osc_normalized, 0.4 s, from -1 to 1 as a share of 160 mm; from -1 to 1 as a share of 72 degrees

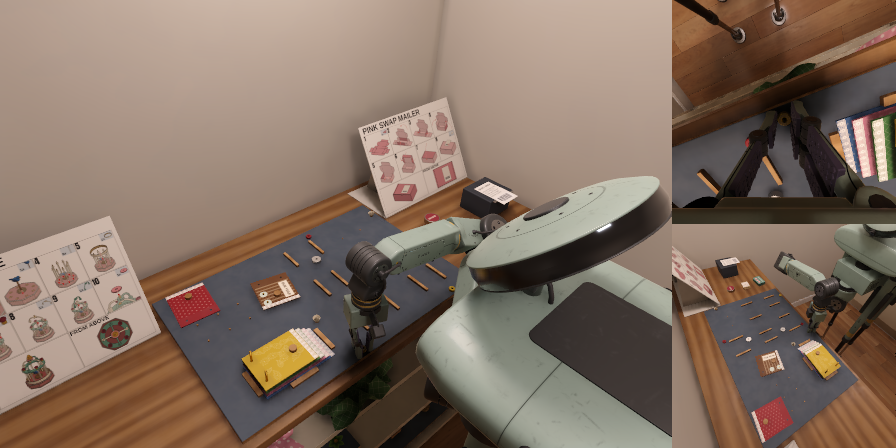R 444 46 850, 0 0 -100, 39 92 0, 16. Base. Camera -26 522 1685, 62 -51 -60, -64 -77 1

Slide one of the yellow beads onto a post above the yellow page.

[0.000, 0.000, 0.000, 0.000, 0.000, 0.000, 0.81, 0.000, 0.000, 0.000]
